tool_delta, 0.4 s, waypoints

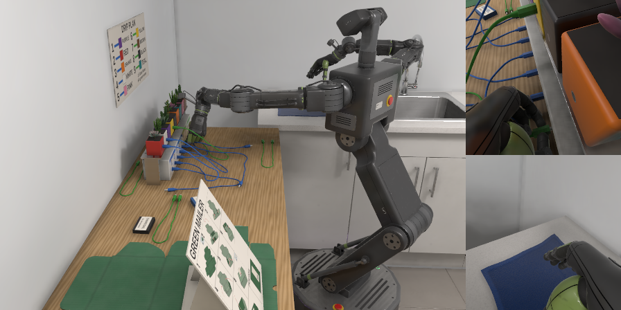R 418 565 2190, -37 90 -22, -52 0 86, 96, tips 15 -12 123, 21 106 124, 4 106 125, -13 107 122, -28 104 102. L -204 744 1772, -40 90 17, -6 -20 98, 0, tips 16 -36 106, 18 -57 108, 7 -45 63, -10 -43 56, -22 -42 51. Base. Camera 764, 0 41 91, 100 1 0

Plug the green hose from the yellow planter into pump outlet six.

R501500500500500500500t500500500i500500500 L513502504500500500500t505477484i505523483m500501499r500500500l500500500 B500500500
